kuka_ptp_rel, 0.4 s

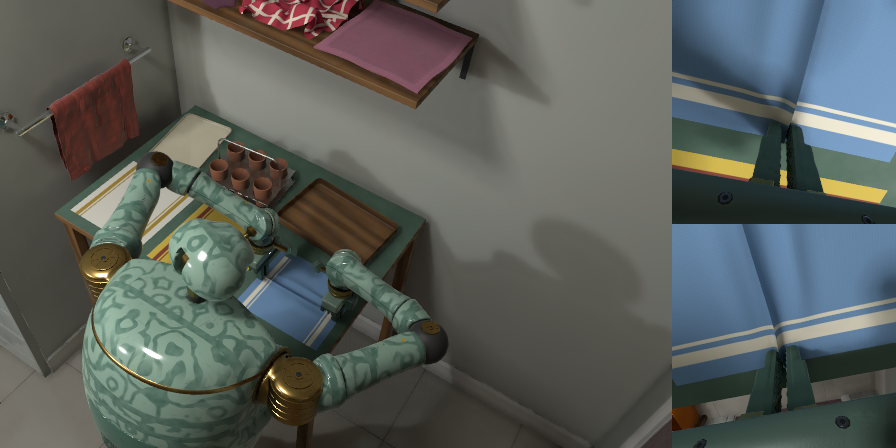R joints 96 35 -97 109 109 -97 14, 475 -130 13, 0 0 -100, 100 1 0, 7. L joints 107 29 -111 108 110 -84 14, 471 112 13, 0 0 -100, -100 -1 0, 7. Torso joints 216. Base. Camera -390 -538 1455, 59 30 -75, 53 -84 8

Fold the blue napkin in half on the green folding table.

R: PTP_REL {A1 0.49, A2 0.28, A3 0.14, A4 0.48, A5 0.44, A6 -0.21, A7 -0.05}
R: GRIP(7.7)
L: PTP_REL {A1 0.37, A2 0.26, A3 0.15, A4 0.33, A5 0.49, A6 -0.04, A7 0.35}
L: GRIP(8.1)
